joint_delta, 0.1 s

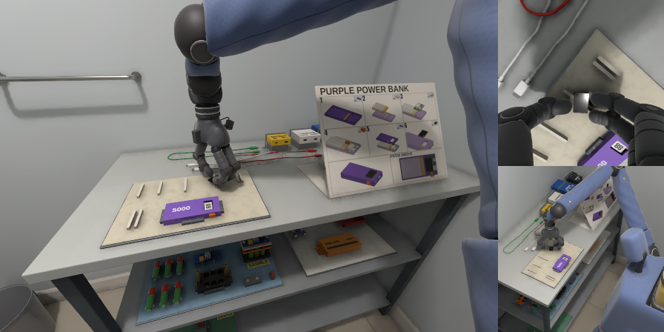R joints 141 23 -117 116 -66 40 -35, 622 -42 24, 0 -1 -100, -82 -57 1, 27, tips 0 -25 159, 15 24 160, -15 24 160. Torso joints 290. Base. Head -14 28. Camera 143 -25 313, 86 -21 -47, -24 -97 0

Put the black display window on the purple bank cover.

R497501500503501496502501t500500500i500500500m500500500 B500500500
